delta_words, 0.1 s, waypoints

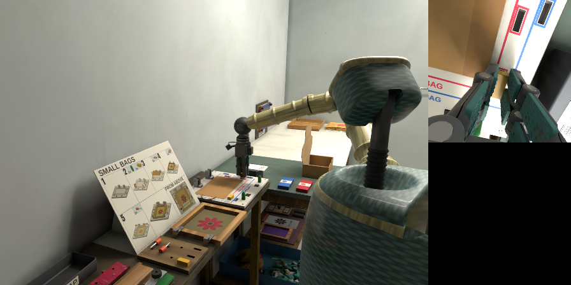R 138 557 1550, 1 100 -1, 43 0 90, 15. Camera 595, 0 25 97, 100 1 0

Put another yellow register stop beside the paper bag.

R left 1 down 4 away 1 tipaway 1 close 15
